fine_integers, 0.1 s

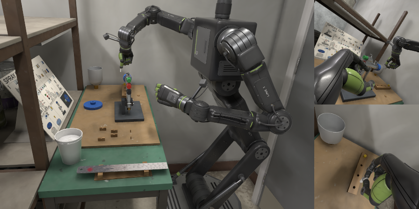R 445 -305 184, 12 11 -99, -15 -98 -13, 0, tips 17 36 106, 20 53 108, 7 45 63, -10 42 56, -22 42 51. L 277 62 197, 7 -98 -16, -92 0 -39, 14, tips 16 -26 124, 15 -67 125, 7 -44 73, -10 -40 66, -22 -39 60. Base. Camera 477 998 534, -17 -90 -40, -98 17 4
44470,-30509,18407,-30067,2321,-1615,0,1725,3592,10595,1980,5326,10807,670,4469,6261,-1019,4248,5589,-2181,4157,5083,27715,6160,19726,11464,-16216,14413,1425,1555,-2611,12416,1522,-6699,12550,665,-4372,7349,-976,-4007,6602,-2161,-3891,5958,0,0,0

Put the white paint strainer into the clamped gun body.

44780,-25362,21785,-30193,-1377,-1670,0,1833,3966,10389,2008,4925,10549,672,4511,6231,-1021,4343,5549,-2151,4189,5042,27708,6171,19725,11463,-16230,14421,1412,1542,-2622,12416,1508,-6670,12547,659,-4397,7317,-977,-4011,6617,-2145,-3892,5962,-25,-20,1
